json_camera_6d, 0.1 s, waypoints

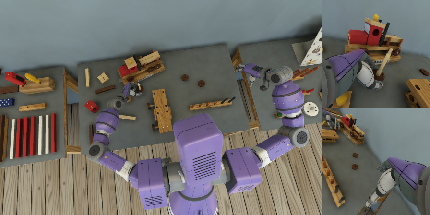R 459 -166 1015, 0 24 97, -61 -77 20, 96, tips 15 -12 123, 21 106 124, 4 106 125, -13 107 122. L -146 -124 1211, 74 -3 67, 26 93 -24, 26, tips 15 -18 124, 15 -74 126, 7 -43 68, -10 -40 61. Base. Camera 1181, 0 -25 -97
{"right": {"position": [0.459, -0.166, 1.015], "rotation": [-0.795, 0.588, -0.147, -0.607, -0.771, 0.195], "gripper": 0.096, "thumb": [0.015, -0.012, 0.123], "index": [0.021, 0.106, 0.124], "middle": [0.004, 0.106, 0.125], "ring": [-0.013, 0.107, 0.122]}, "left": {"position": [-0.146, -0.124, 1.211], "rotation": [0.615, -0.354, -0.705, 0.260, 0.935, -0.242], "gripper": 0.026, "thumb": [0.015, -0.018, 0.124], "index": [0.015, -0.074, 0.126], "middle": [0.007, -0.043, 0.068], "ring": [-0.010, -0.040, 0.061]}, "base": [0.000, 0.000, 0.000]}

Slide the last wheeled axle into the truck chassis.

{"right": {"position": [0.459, -0.166, 1.015], "rotation": [-0.797, 0.588, -0.138, -0.604, -0.774, 0.193], "gripper": 0.096, "thumb": [0.015, -0.012, 0.123], "index": [0.021, 0.106, 0.124], "middle": [0.004, 0.106, 0.125], "ring": [-0.013, 0.107, 0.122]}, "left": {"position": [-0.149, -0.120, 1.193], "rotation": [0.732, -0.342, -0.589, 0.211, 0.936, -0.282], "gripper": 0.012, "thumb": [0.016, -0.036, 0.121], "index": [0.017, -0.057, 0.122], "middle": [0.007, -0.043, 0.067], "ring": [-0.010, -0.041, 0.058]}, "base": [0.001, 0.000, 0.000]}
